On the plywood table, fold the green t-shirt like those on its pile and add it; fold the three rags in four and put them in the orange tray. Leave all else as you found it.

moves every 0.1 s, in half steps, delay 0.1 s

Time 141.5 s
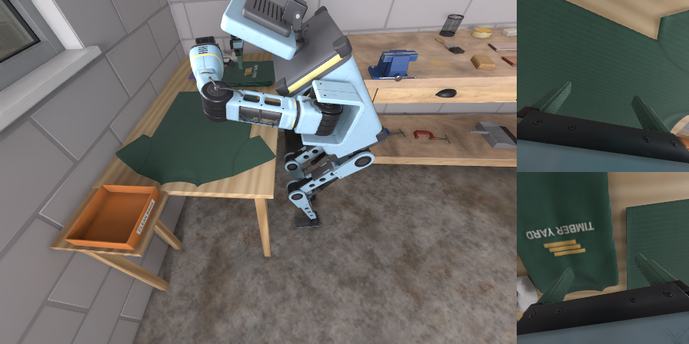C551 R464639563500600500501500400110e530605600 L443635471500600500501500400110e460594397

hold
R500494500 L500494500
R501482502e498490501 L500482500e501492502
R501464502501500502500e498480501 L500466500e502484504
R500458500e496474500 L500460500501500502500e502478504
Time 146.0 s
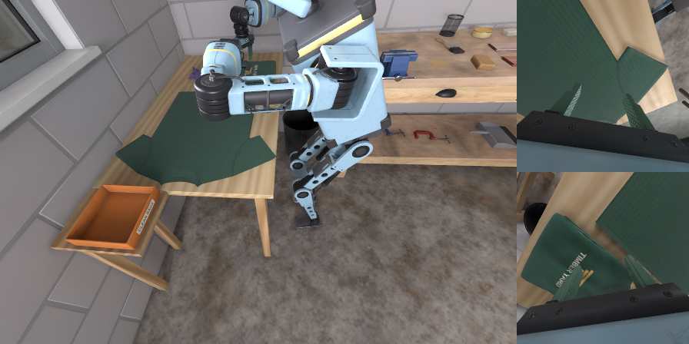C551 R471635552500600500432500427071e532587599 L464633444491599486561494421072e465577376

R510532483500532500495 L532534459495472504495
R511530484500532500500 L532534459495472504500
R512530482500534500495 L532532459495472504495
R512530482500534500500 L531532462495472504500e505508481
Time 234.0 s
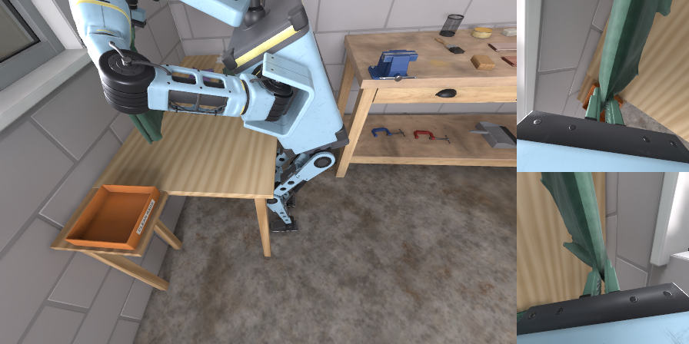C551 R368575474459591494410458487008e437550535 L376575417459591493590542514009e429552354

R470498482499476503500 L518498496500476504500e513470505
R470498481500476504500 L518500496500474504500e510476507
R471500480500474504500 L518500496499474503500e504486509
R473500479498476505500 L518500496499476503500e502488510
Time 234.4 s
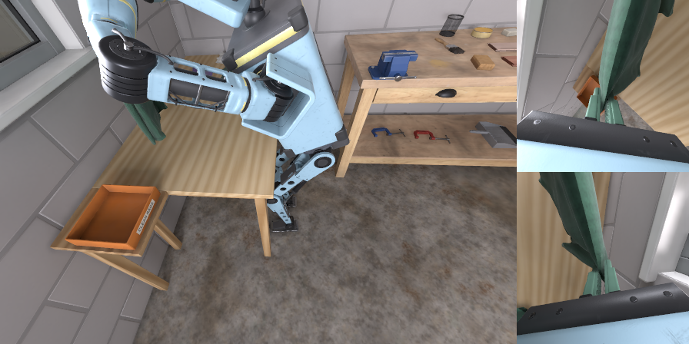C551 R361575471459590485415456470008e435552531 L380575416458590485584544530009e431547355

R476500480497478503500 L517500499499478503500e504486509
R481498482499482503500 L515498500499482503500e508480509
R485500487501486502500 L513500499498486501500e510482507
R490500491499490503500 L510500498498490501500e509484505
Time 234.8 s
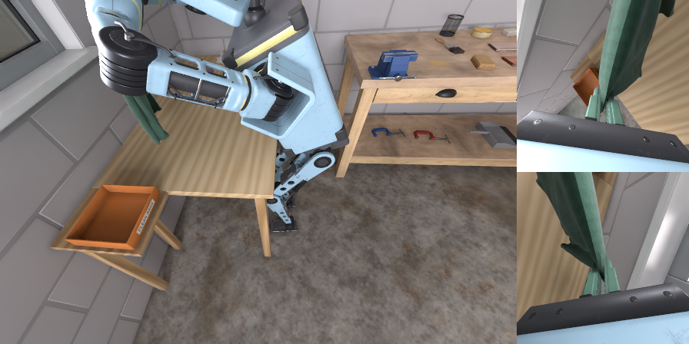C551 R356575466460589478422454458008e433554527 L384575416459589478578546543009e432543357

R494498496 L504500500500494500500
hold
R500500500 L500500500
hold
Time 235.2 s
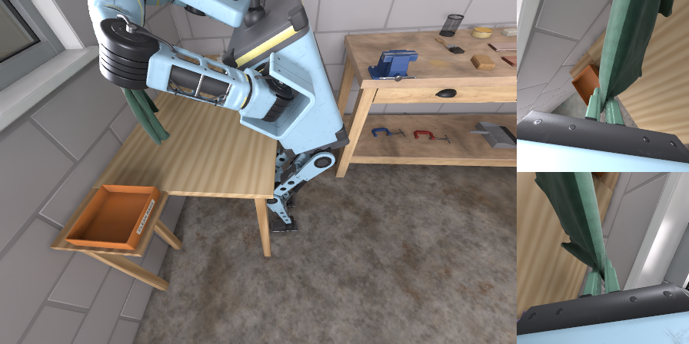C551 R355575465460588475424453455008e432555526 L385575416460589476576547546009e433541358

hold
hold
hold
hold
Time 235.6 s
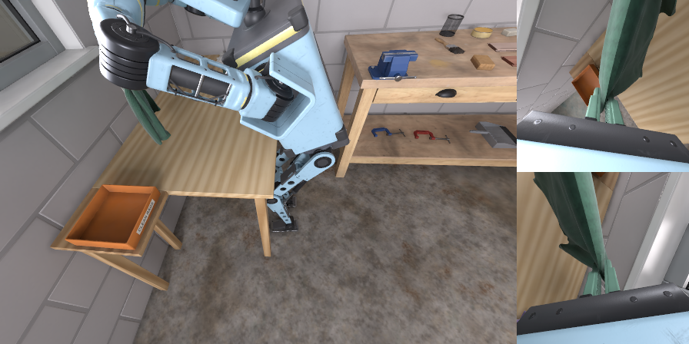C551 R355575465460588475424453455008e432555526 L385575415460589476576546546009e433541358

hold
hold
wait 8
B500499499
B499497494
